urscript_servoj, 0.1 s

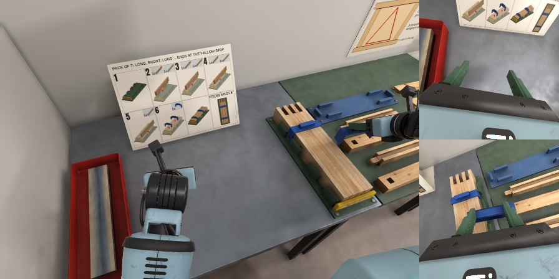R joints 61 37 -64 120 19 -86 -114, 508 -143 168, 71 4 -71, 5 -100 0, 59. L joints 3 47 13 120 43 -69 14, 445 447 143, 66 -1 -75, -1 -100 1, 85. Torso joints 493. Base. Camera 96 413 699, 62 -12 -77, -17 -98 1
servoj([1.0682, 0.6398, -1.1141, 2.0977, 0.3269, -1.4977, -1.9977]) # right
rq_move(119) # right
servoj([0.0570, 0.8275, 0.2320, 2.0997, 0.7461, -1.2002, 0.2441]) # left
rq_move(58) # left
set_torso([0.493])
set_base([0.000, 0.000, 0.0000])

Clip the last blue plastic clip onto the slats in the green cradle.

servoj([1.0416, 0.6090, -1.1661, 2.2056, 0.2795, -1.5622, -1.9732]) # right
rq_move(142) # right
set_base([0.000, 0.000, 0.0001])
